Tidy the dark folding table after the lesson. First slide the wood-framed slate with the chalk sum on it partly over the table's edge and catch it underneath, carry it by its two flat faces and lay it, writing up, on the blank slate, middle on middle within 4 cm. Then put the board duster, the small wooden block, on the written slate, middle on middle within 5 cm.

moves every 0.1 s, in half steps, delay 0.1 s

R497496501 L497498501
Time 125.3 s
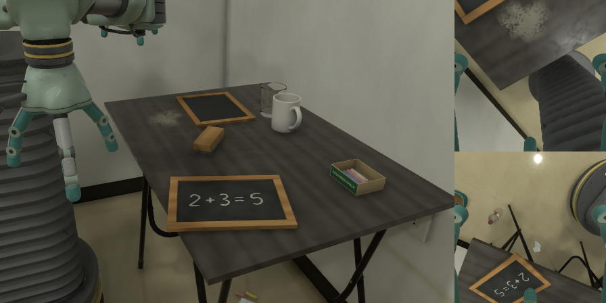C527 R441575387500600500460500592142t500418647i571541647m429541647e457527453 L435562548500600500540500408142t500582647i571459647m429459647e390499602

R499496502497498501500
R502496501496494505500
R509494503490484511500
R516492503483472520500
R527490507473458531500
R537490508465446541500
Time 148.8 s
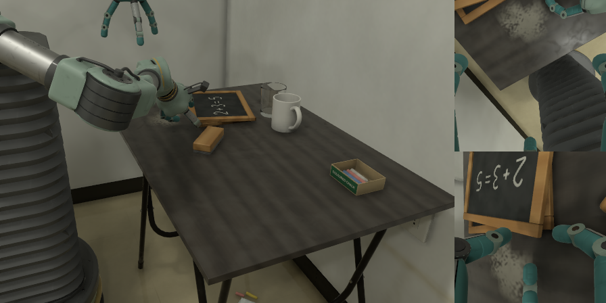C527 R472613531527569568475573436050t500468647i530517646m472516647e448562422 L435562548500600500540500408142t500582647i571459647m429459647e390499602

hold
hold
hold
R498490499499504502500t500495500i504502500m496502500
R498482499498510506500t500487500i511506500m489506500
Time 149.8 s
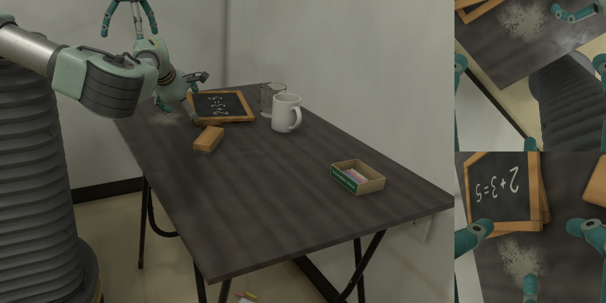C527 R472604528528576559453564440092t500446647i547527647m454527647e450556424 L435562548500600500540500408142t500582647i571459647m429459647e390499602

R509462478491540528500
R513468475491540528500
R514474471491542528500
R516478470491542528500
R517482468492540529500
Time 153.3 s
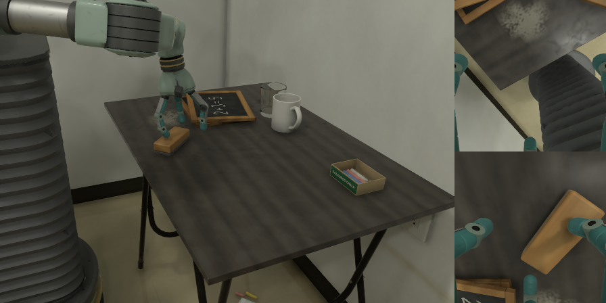C527 R472612504517598495407517532093t500445647i548527646m453527647e457537439 L435562548500600500540500408142t500582647i571459647m429459647e390499602

R494544498
R497546497
R499544496i499504504
Ri499505505m500501500
Ri499505506
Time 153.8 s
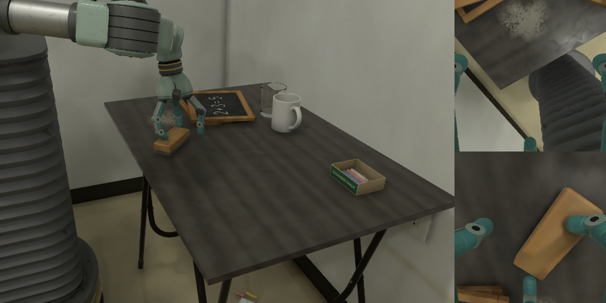C527 R471614505514599491407517531093t500445647i550522642m452527647e457538443 L434562549500600500540500408142t500582647i571459647m429459647e390499602

Ri499506507
Ri497509507
Ri497510507
R502536488i496511507
R502530488i498510507
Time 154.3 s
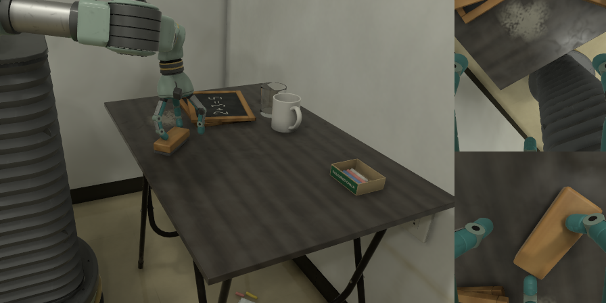C527 R471613506514599490406516531093t500445647i550522645m452528647e457537444 L434562549500600500540500408142t500582647i571459647m429459647e390499602

R494522487509502490500i497511506
R480512483512502489500i497511505
R465510480515504488500i498513503
R448514479515504488500
R445528482514504490500i504518501
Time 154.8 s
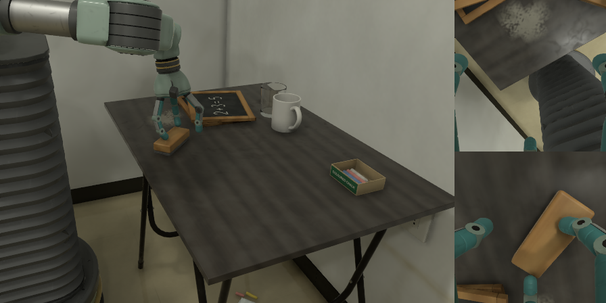C527 R468612504517598493407518533088t500445647i541519649m450528647e457536440 L435562548500600500540500408142t500582647i571459647m429459647e390499602

R454546487511504491500i507520500m502500500
R469562492i511523499
R483576494i516527499
R489582496i521530500
R494586494i523534501
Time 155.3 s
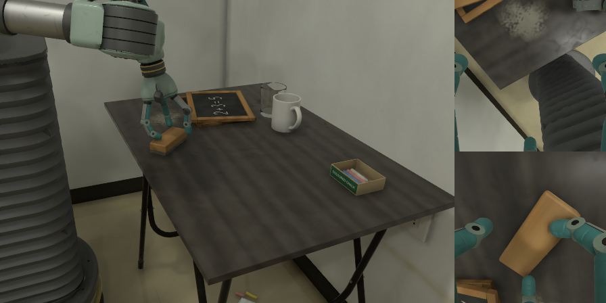C527 R463613503521598498408521534082t500445647i537510642m452524645e456538437 L434561548500600500540500408142t500582647i571459647m429459647e390499602

R504500499499500502500t500504500i519536503m505502502
Ri519539504
Ri520540503m505503503 L504500499
R492508497501502498500i516534499m502500501
Ri512528498m500499500
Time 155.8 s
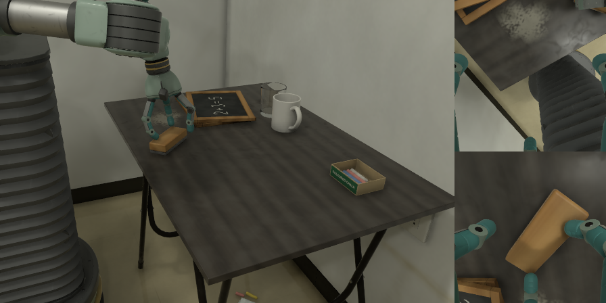C527 R465611504519598496408519533089t500449647i546533646m457526647e457536438 L435562549500600500540500408142t500582647i571459647m429459647e390499602

R489516494i509522497
Ri498493501 L498498499
Ri491478503
R501506498i490476502
Ri491488500m500501501
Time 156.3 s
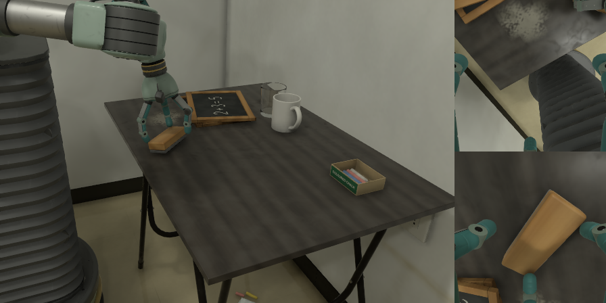C527 R464613503520598498408520535090t500449647i548534647m456524646e456537437 L435562548500600500540500408142t500582647i571459647m429459647e390499602

Ri494491499 L498498499
Ri496492500 L496498499
Ri498492500m499504501
Ri499494500
Rm499505501
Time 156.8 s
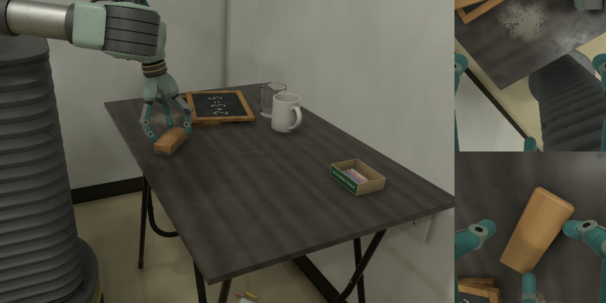C527 R464613503521598498408520535083t500449647i543523646m457523646e456537437 L435562548500600500540500408142t500582647i571459647m429459647e390499602

hold
Ri500499500m499506501
R496502499
R496498499i501500500m499507501
R496490499i501501500m498506501
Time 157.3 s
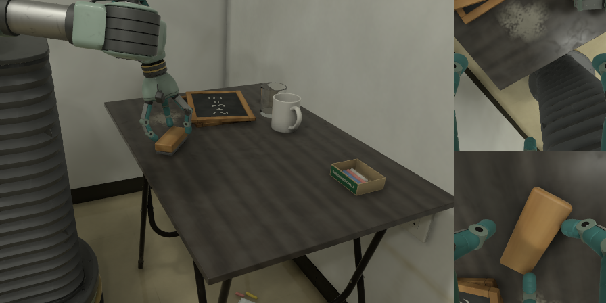C527 R464613503521598498408520535084t500449647i543522646m457525646e456537437 L435562548500600500540500408142t500582647i571459647m429459647e390499602

R496480499
R496474499500498500500i501502500
R492474497506496502500m500497500
R489478496513494504500i500502500m501496499
R483486494521490507500
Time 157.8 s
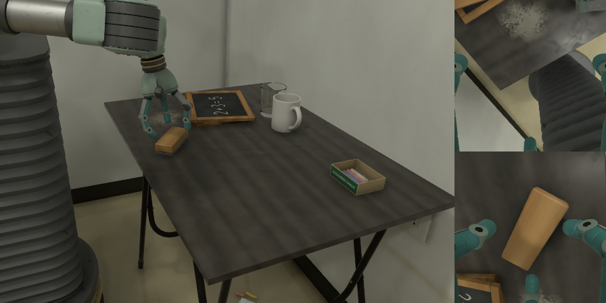C527 R463609503519598500408518534086t500449647i543524646m455527647e456535435 L435562548500600500540500408142t500582647i571459647m429459647e390499602

R482492492523490508500
R484494492519490506500
R487496496513494504500
R492496499508496503500
hold
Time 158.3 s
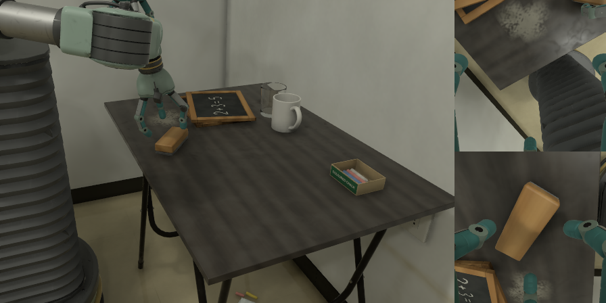C527 R460608502515598513405511530085t500449647i543525646m456525646e454538426 L435562548500600500540500408142t500582647i571459647m429459647e390499602

hold
L497498501
hold
R498496499
Ri501501500m499500500
R500498500t500496500i505502500m496502500
R501500503499498502500
R505506504
R504512506497496503500i501501500
